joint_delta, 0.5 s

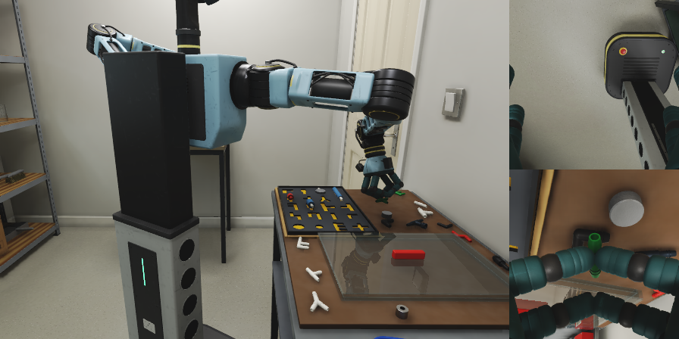R joints 96 92 -119 112 -112 89 -119, 311 -505 74, -23 -33 -91, 80 -59 1, 0, tips 19 -7 109, 19 8 109, -19 5 108, -19 -6 108. L joints -9 120 14 127 -63 75 -51, 368 299 254, 0 0 -100, 0 -100 0, 112, tips 19 66 131, 19 -66 131, -19 -66 131, -19 66 131. Torso joints 754. Base. Camera -645 -620 430, 83 49 -29, 51 -86 1

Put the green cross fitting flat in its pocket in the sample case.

R480663464643487526697500t500505496i500492494m500494495r500506495 L495502502498499497500500 T501
